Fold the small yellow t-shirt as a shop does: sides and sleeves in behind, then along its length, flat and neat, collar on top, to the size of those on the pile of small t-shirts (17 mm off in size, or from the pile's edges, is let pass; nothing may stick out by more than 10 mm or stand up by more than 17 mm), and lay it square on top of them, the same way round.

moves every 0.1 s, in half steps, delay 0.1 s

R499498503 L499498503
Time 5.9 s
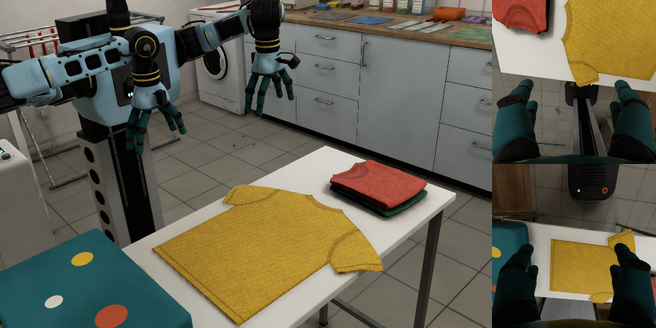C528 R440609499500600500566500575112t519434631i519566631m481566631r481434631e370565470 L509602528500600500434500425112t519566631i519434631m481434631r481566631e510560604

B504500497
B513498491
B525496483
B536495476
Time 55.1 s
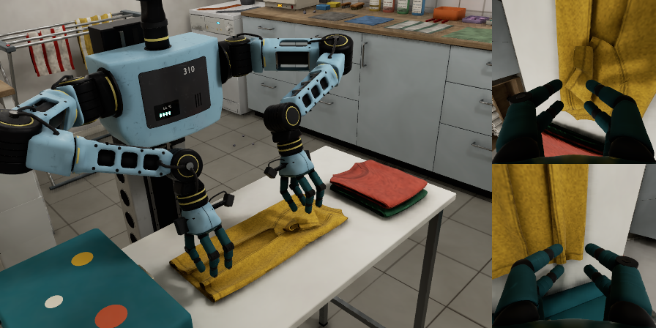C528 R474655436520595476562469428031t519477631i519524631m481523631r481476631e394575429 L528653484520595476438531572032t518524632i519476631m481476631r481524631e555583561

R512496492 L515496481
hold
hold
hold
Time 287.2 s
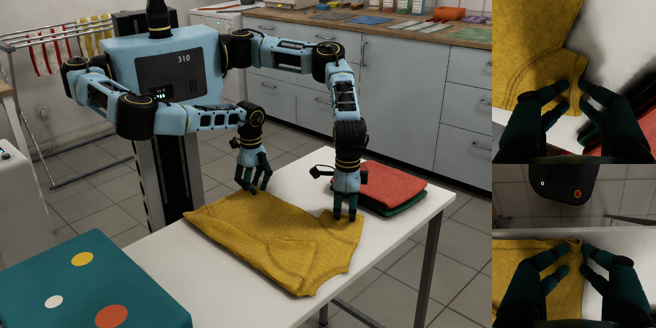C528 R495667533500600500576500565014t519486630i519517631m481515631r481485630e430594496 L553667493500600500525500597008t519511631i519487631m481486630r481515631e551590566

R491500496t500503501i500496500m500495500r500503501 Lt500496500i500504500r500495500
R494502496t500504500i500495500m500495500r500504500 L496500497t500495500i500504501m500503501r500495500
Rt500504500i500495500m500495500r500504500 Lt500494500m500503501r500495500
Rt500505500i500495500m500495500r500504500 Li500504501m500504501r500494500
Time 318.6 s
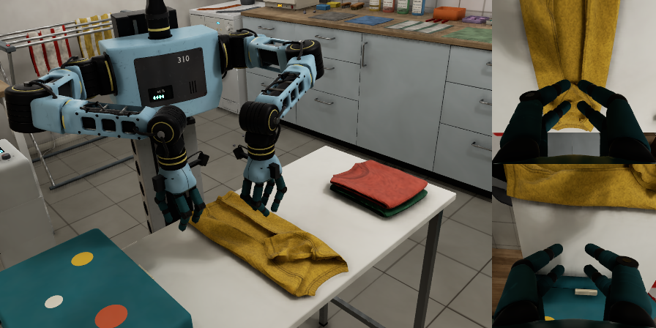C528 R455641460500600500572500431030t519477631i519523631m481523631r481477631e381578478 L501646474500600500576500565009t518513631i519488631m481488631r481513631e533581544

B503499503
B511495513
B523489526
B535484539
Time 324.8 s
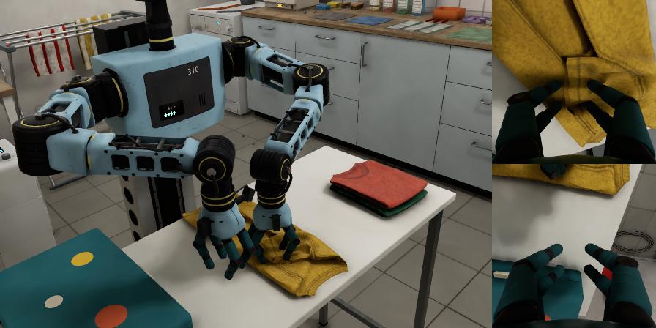C528 R481641420500600500578500437030t519477631i519523631m481523631r481477631e406579432 L505666457499600500599501517033t519524631i519475631m481475631r481524631e535592526

L512500505t500495500i500505500m500504500r500495500e504494503
L512500505t500495500i500505500m500504500r500495500
L511498503i500505500m500504500r500495500
L511498503t500495500i500505500m500504500r500495500
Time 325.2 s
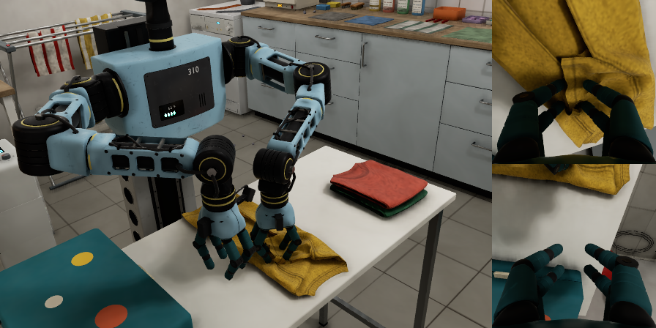C528 R481641420500600500578500437030t519477631i519523631m481523631r481477631e406579432 L507666457499600500599501517021t519518631i519481631m481479631r481517631e535591526

L511498503t500495500i500505500m500505500r500496500
L509500504i500505500r500496500
L509500504t500495500i500505500m500505500r500496500
Lt500496500i500505500m500505500r500496500
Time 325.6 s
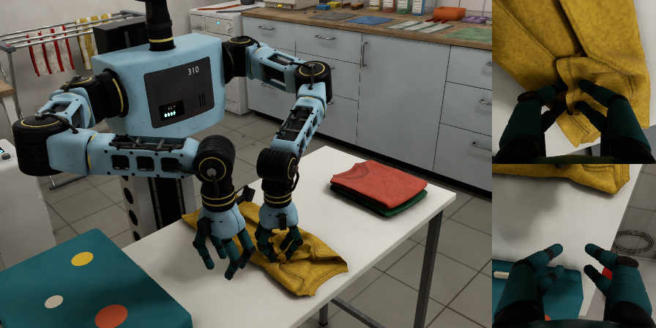C528 R481641420500600500578500437030t519477631i519523631m481523631r481477631e406579432 L508666458499600500599501517011t519513631i519486631m481483631r481512631e536591527

Lt500496500i500505500m500505500r500496501
Lt500495500i500506500m500505500r500496501
Lt500495500m500506499r500496500
Lt500495500i500506500m500506500r500495500
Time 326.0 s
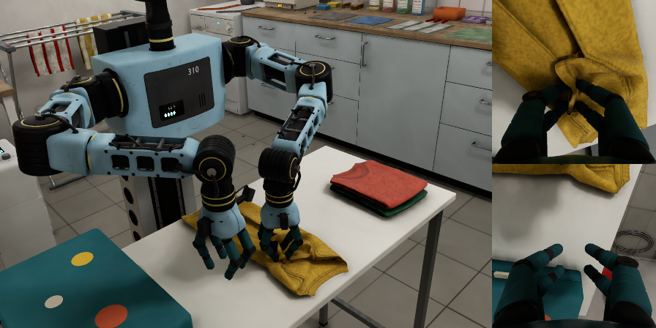C528 R481641420500600500578500437030t519477631i519523631m481523631r481477631e406579432 L509666458499600500599501517001t519508632i519490632m481487632r481508631e536591527

Lt500494500i500507499m500507500r500494500
Lt500495499i500506498m500507499
Lt500498499i500504498m500509499r500493499
Lt500489495i500516493m500515494r500487494
Lt500477487i500534479m500532480r500470479
Lt500468477i500546462m500545463r500457462
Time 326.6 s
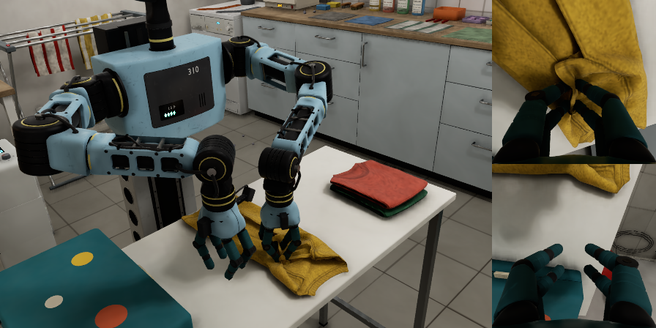C528 R481641420500600500578500437030t519477631i519523631m481523631r481477631e406579432 L509666458499600500599501517000t519506632i519492632m481490632r481505632e536591527

Lt499465474i500548456m500547458r500455457
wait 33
L501494502496500500500
L502486504493500499500
L504478503490498498500
L506472504487496497500
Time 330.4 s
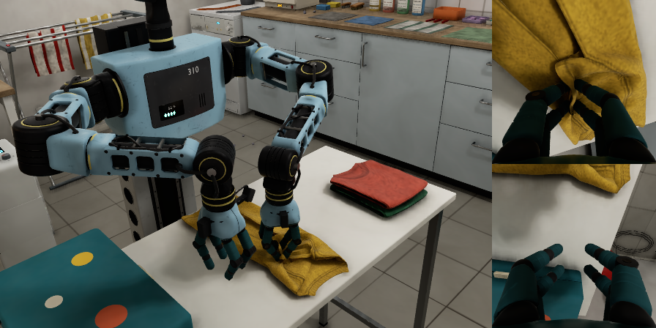C528 R481641420500600500578500437030t519477631i519523631m481523631r481477631e406579432 L509664458499600497598501517000t519506632i519492632m481490632r481505632e538590528

L506470504487496496500
L506468504487496496500
L506470504487498496500
L505476504489498497500
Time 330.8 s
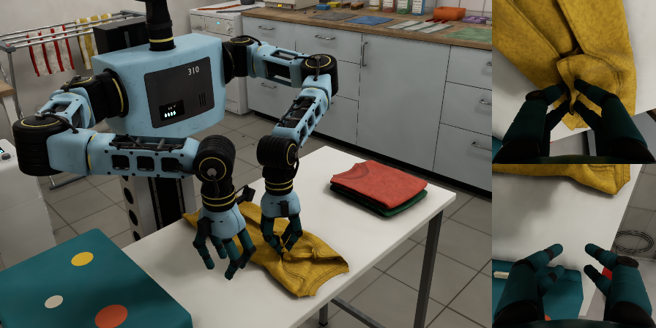C528 R481641420500600500578500437030t519477631i519523631m481523631r481477631e406579432 L510659458502599489598500519000t519506632i519492632m481490632r481505632e541587531

L504484503
hold
hold
hold
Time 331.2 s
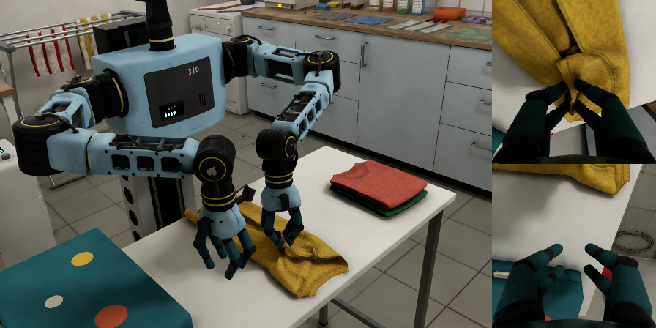C528 R481641420500600500578500437030t519477631i519523631m481523631r481477631e406579432 L511657458503599487598500520000t519506632i519492632m481490632r481505632e542586532

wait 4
L502500504
hold
hold
L499498503
hold
hold
L499502503
L498508501503500501500
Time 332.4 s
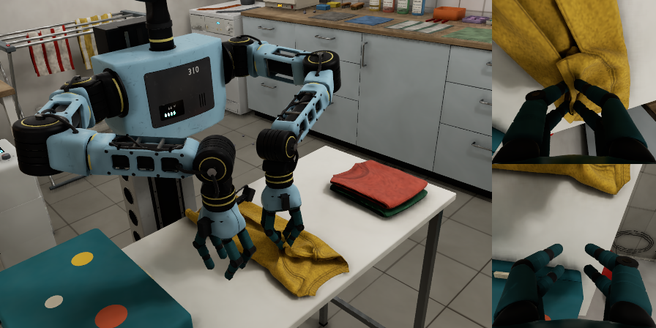C528 R481641420500600500578500437030t519477631i519523631m481523631r481477631e406579432 L511657458503599487598500520000t519506632i519492632m481490632r481505632e542586533

L496512502505500502500
L496516500507500501500
L496516500507500501500
L496518500507500501500
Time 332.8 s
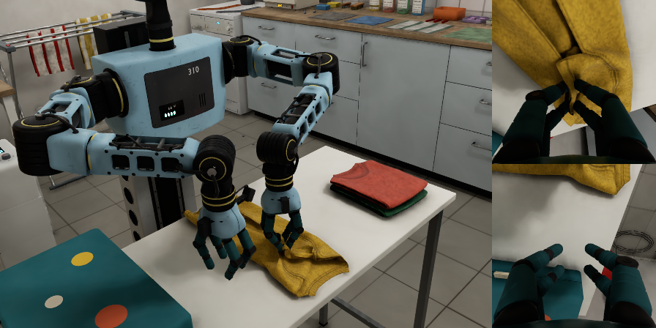C528 R481641420500600500578500437030t519477631i519523631m481523631r481477631e406579432 L510660458502599490598500520000t519506632i519492632m481490632r481505632e540588531

L496518502507500501500
L496518502507500501500
L496516502507500501500
L496514502505500502500
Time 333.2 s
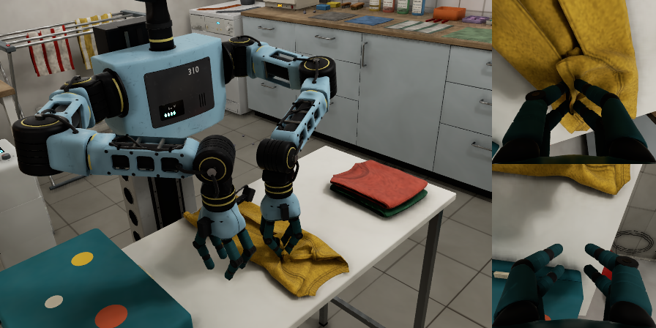C528 R481641420500600500578500437030t519477631i519523631m481523631r481477631e406579432 L510663457501600494598500520000t519506632i519492632m481490632r481505632e538590529

L496508502
hold
hold
L499500503500500500500
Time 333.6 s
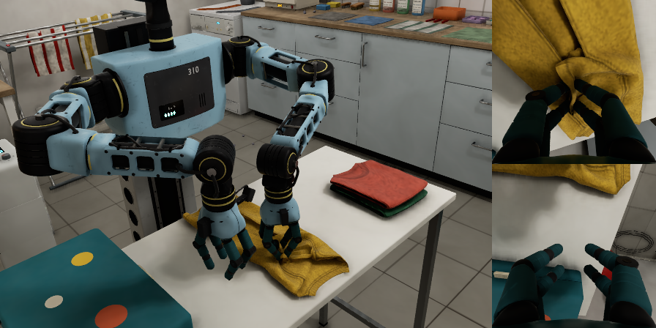C528 R481641420500600500578500437030t519477631i519523631m481523631r481477631e406579432 L509664457501600496598500520000t519506632i519492632m481490632r481505632e538590528

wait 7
Lt500467478m500528482
Lm500492499
hold
Lm500492498
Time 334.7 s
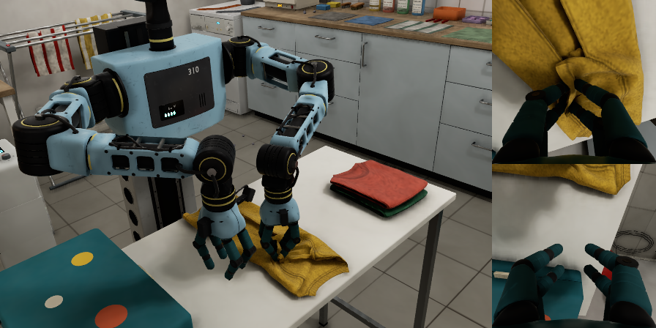C528 R481641420500600500578500437030t519477631i519523631m481523631r481477631e406579432 L509664457501600496598500520000t519506632i519492633m481473634r481483620e538591528

Lm500498498
Lm500503498
Lm500506498
hold
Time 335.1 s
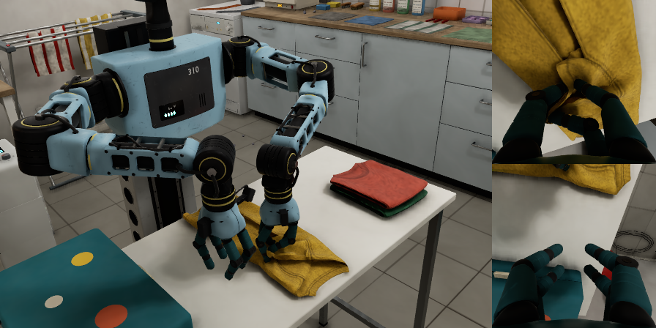C528 R481641420500600500578500437030t519477631i519523631m481523631r481477631e406579432 L509664457501600496598500520000t519506632i519491633m481463631r481472608e538591528

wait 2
Lm500499500r500509505
Lr500511509
Lr500511509
Lr500512509
Lr500512508
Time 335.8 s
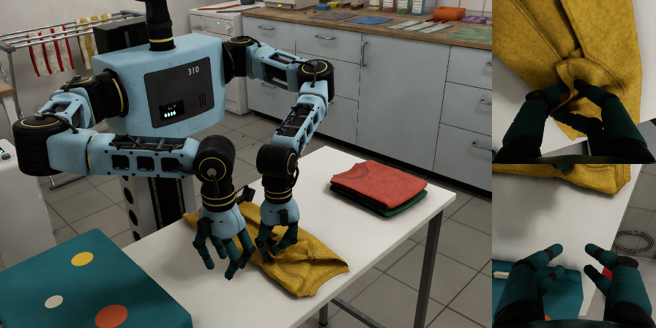C528 R481641420500600500578500437030t519477631i519523631m481523631r481477631e406579432 L509664457501600496598500520000t519506632i519492633m481462632r481481615e538591528

Lr500512507
Lr500512506
hold
hold
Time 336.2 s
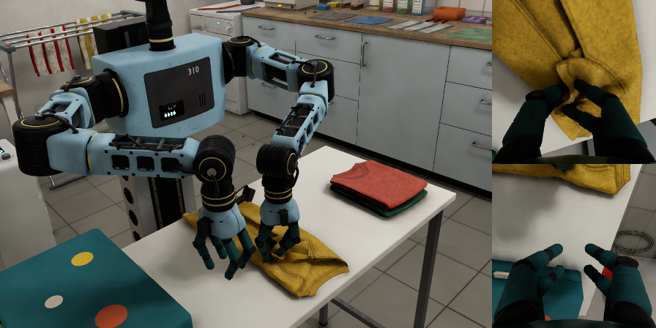C528 R481641420500600500578500437030t519477631i519523631m481523631r481477631e406579432 L509664457501600496598500520000t519506632i519492633m481462632r481494623e538591528

hold
Lr500501500
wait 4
L501494502
L502490504497500499500
L502484504495500498500
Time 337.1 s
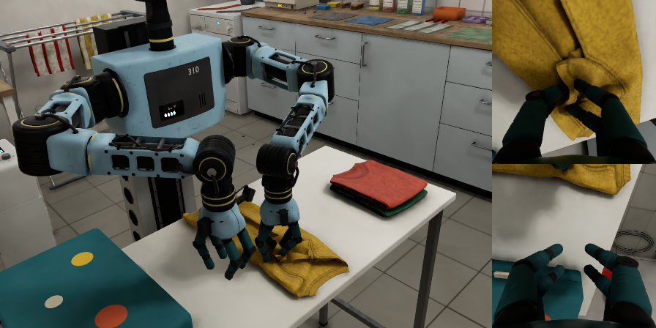C528 R481641420500600500578500437030t519477631i519523631m481523631r481477631e406579432 L509664457501600496598500520000t519506632i519492633m481462632r481498624e538590528

L502482504492500497500e508484507
L502480504490500498500
L503478505490500498500
L505478506490500498500
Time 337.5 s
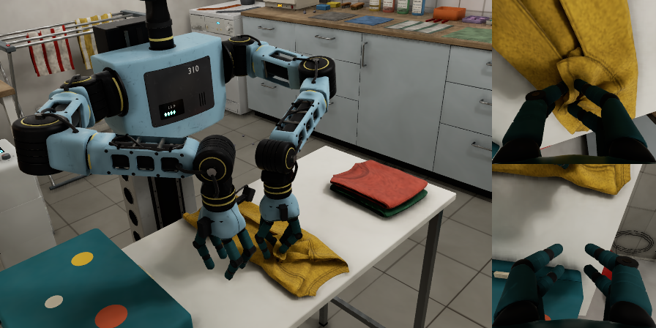C528 R481641420500600500578500437030t519477631i519523631m481523631r481477631e406578432 L509661457502600492598500520000t519506632i519492633m481462632r481498624e540588530

L507478505490498498500
L508478507490498498500
L508480507490498498500
L510482506493498499500
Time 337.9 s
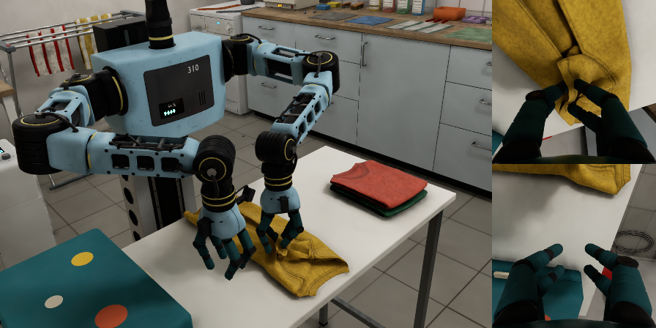C528 R481641420500600500578500437030t519477631i519523631m481523631r481477631e406578432 L511658458503599486598500521000t519506632i519492633m481462632r481498624e542586533

L508486507495498498500
hold
hold
L501498502
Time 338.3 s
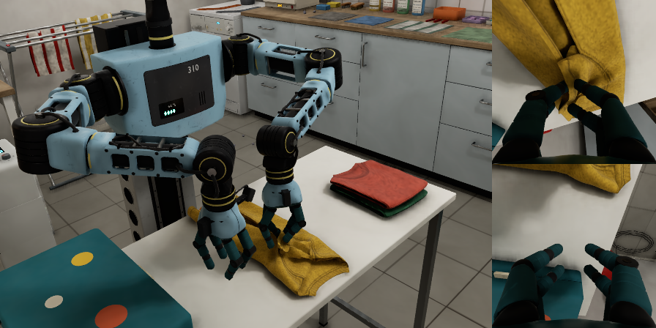C528 R481641420500600500578500437030t519477631i519523631m481523631r481477631e406578432 L512656458504599483598500522000t519506632i519492633m481462632r481498624e544585534

hold
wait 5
Lm500509500r500512507
Lm500515500r500515507
Lm500515500r500513506
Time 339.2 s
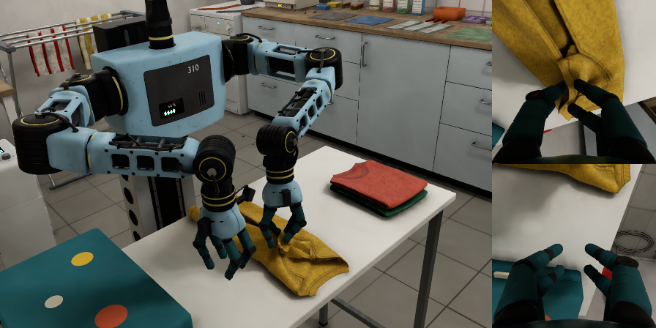C528 R481641420500600500578500437030t519477631i519523631m481523631r481477631e406578432 L512656458504599483598500522000t519506632i519492633m481465632r481502627e543585534

Lm500512500
hold
hold
hold
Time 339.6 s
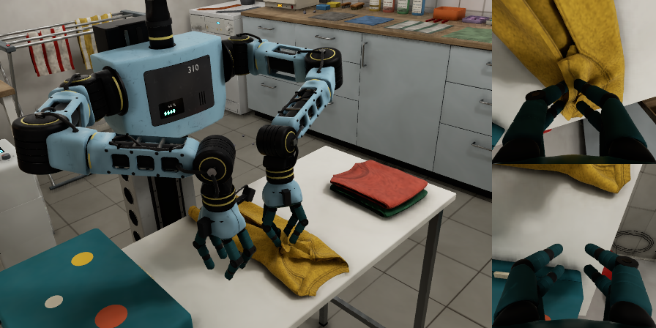C528 R481641420500600500578500437030t519477631i519523631m481523631r481477631e406578432 L512656458504599483598500522000t519506632i519492633m481479632r481512631e543585534

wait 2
Lm500514497r500485493
Lm500518494
Lm500518493r500486493
Lm500518492r500491494
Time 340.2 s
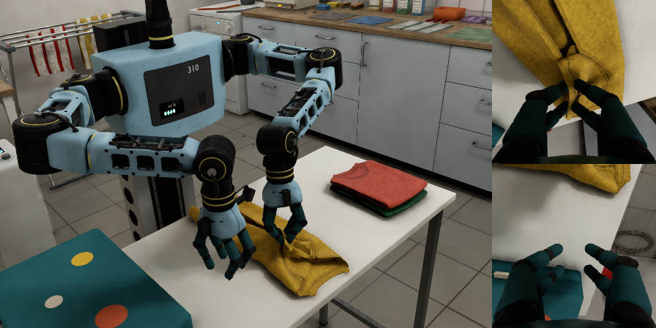C528 R481641420500600500578500437030t519477631i519523631m481523631r481477631e406578432 L512656458504599483598500522000t519506632i519492633m481490629r481504627e543585534

Lm500517492
Lm500517491r500490493
Lm500517491
Lm500517491r500489492
Lr500488492
Lm500517491
Lm500517491
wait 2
L498502501
L496506500501502502500
L493510499504502503500
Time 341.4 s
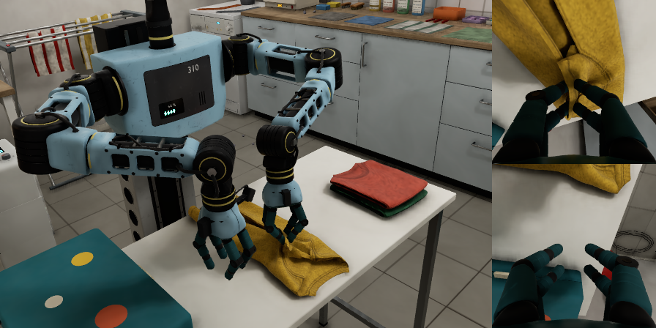C528 R481641420500600500578500437030t519477631i519523631m481523631r481477631e406578432 L512656458504599484598500521000t519506632i519492633m481491629r481505626e543585534

L490514498505502502500
L488516499507502501500
L488518499507502501500
L488520499508502503500
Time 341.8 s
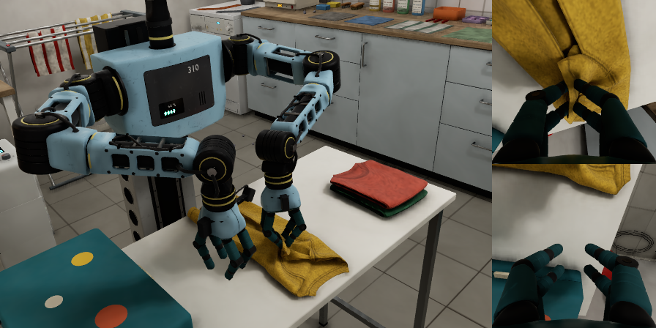C528 R481641420500600500578500437030t519477631i519523631m481523631r481477631e406578432 L510659458503599488598500520000t519506632i519492633m481491629r481505626e541587532

L490520498508500503500
L493520499508500503500
L493518499507500501500
L494516501507500501500
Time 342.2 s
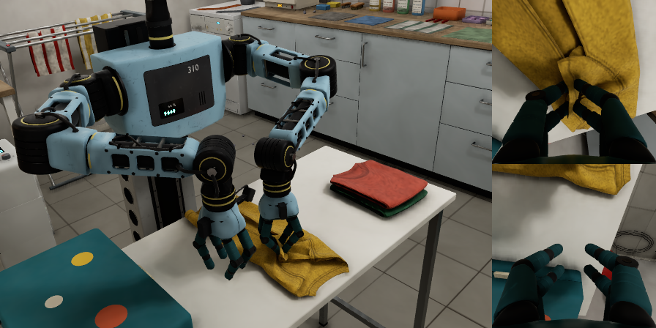C528 R481641420500600500578500437030t519477631i519523631m481523631r481477631e406578432 L509662457501600492598500520000t519506632i519492633m481491629r481505626e539589529

L495514503
hold
L499504503
L501500502500500500500
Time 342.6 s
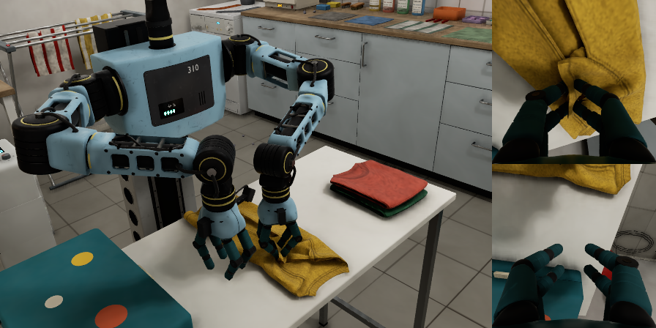C528 R481641420500600500578500437030t519477631i519523631m481523631r481477631e406578432 L508664457501600494598500520000t519506632i519492633m481491629r481505626e538590528

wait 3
Lt499496496i500520487
Lt499505500i500492499
hold
Lt500503500i500492499
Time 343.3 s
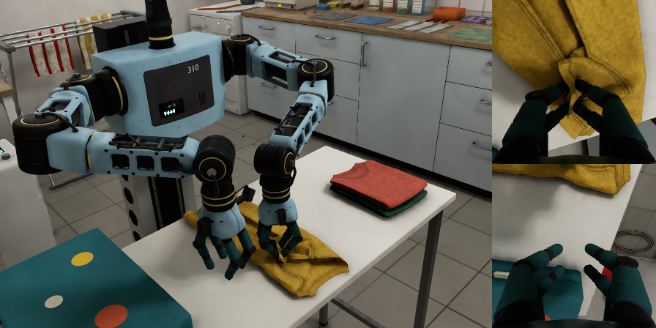C528 R481641420500600500578500437030t519477631i519523631m481523631r481477631e406578432 L508664457501600494598500520004t518509631i519489631m481491629r481505626e537590528

Li500490500
Li500489500
Li500488500
hold
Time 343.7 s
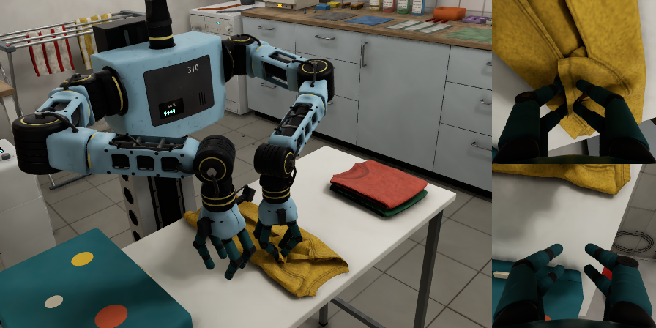C528 R481641420500600500578500437030t519477631i519523631m481523631r481477631e406578432 L508664457501600494598500520016t519511631i519479631m481491629r481505626e537590528

hold
hold
hold
Li500491500
Li500488500
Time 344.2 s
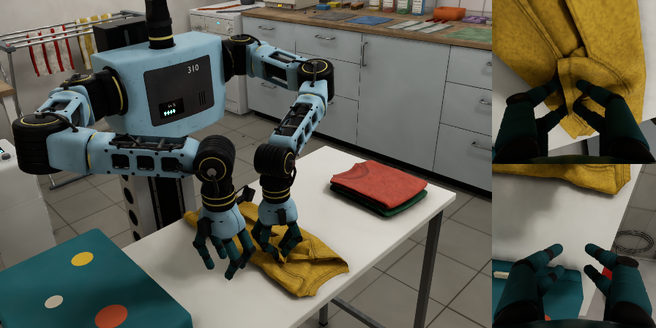C528 R481641420500600500578500437030t519477631i519523631m481523631r481477631e406578432 L508664457501600494598500520022t519511631i519472631m481491629r481505626e537590528

hold
hold
hold
hold
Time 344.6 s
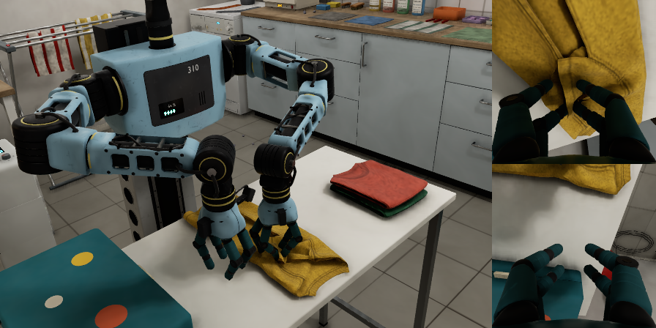C528 R481641420500600500578500437030t519477631i519523631m481523631r481477631e406578432 L508664457501600494598500520034t519511631i519461631m481491629r481505626e537590528

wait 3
L499494503
L501490502
L502484504497500499500
L505482504496500500500
L505478504495500498500
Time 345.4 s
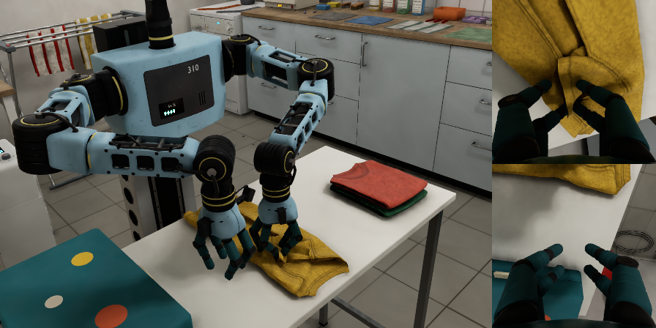C528 R481641420500600500578500437030t519477631i519523631m481523631r481477631e406578432 L508663457501600494598500520034t519511631i519461631m481491629r481505626e538589529

L507478505495500498500
L507478505495500498500
L510478506496500500500
L510478506496498500500
